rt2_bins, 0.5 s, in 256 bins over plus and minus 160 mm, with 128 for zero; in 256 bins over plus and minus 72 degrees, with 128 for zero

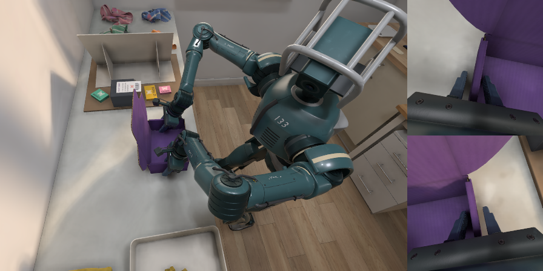R 485 -196 26, 46 -7 -88, -1 -100 7, 34. L 484 22 24, 44 3 -90, -5 -100 -6, 34. Base. Camera 475 416 815, -18 -56 -81, -98 18 10

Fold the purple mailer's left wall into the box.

0 128 129 162 136 128 128 177 128 127 162 120 129 128 176 128 128 128
